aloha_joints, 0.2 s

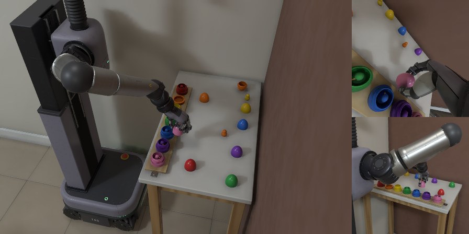R joints 138 47 27 126 -117 -43 88, 460 -156 895, -8 2 -100, 100 -4 -8, 33, tips 13 17 104, 20 62 105, 6 63 105, -8 36 47. Torso joints 740. Base. Camera 646 -999 1796, -16 70 -70, 97 23 0
[2.409, 0.821, 0.463, 2.207, -2.048, -0.758, 1.533, 0.41, 0.013, 0.017, 0.104, 0.020, 0.062, 0.105, 0.006, 0.063, 0.105, -0.008, 0.036, 0.047, 0.740, 0.000, 0.000, 0.000]

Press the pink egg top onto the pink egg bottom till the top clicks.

[2.629, 1.039, 0.225, 2.251, -2.031, -0.815, 1.408, 0.23, 0.014, 0.030, 0.101, 0.020, 0.056, 0.104, 0.005, 0.057, 0.103, -0.008, 0.036, 0.046, 0.740, 0.000, 0.000, 0.000]
